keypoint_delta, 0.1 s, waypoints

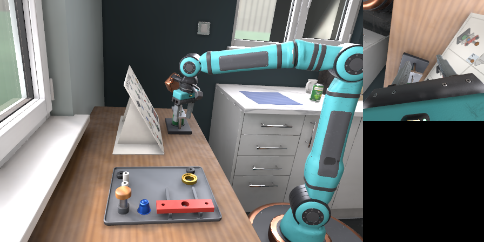R 32 370 1044, -8 99 9, -71 1 -70, 65. Camera 473, 3 35 94, 100 -8 0

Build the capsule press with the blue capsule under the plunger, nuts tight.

R514510444467499513503498485
